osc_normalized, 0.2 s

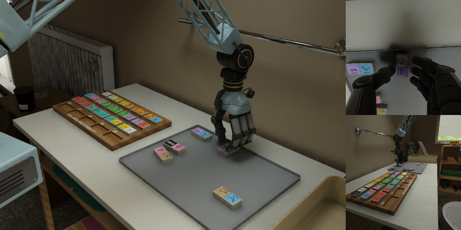R 765 -260 811, -2 -3 -100, -37 -93 4, 39, tips 0 -32 176, 30 30 178, 0 30 178, -30 30 178. Camera -145 -607 1365, 76 47 -44, 53 -85 1

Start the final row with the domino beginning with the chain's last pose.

[0.006, 0.004, -0.057, 0.008, -0.012, -0.023, 0.49, 0.000, 0.000, 0.000, 0.000, 0.000, 0.000, 0.000, 0.000, 0.000, 0.000, 0.000, 0.000]
